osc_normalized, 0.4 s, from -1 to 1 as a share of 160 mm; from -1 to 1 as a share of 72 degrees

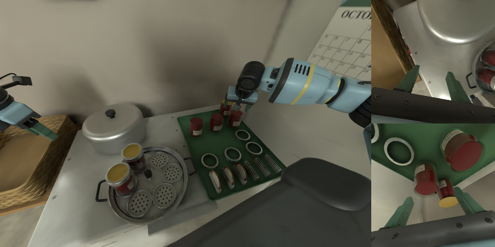R 542 -464 138, 34 -28 -90, 65 76 1, 88. L 605 255 204, 13 -11 -99, -67 -74 -1, 58. Base. Camera 176 -34 497, 67 -30 -68, -41 -91 0

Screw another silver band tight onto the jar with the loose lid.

[-0.443, -0.060, -0.333, 0.208, 0.212, -0.067, -0.59, 0.000, 0.000, 0.000, 0.000, 0.000, 0.000, -0.05, 0.000, 0.000, 0.000]
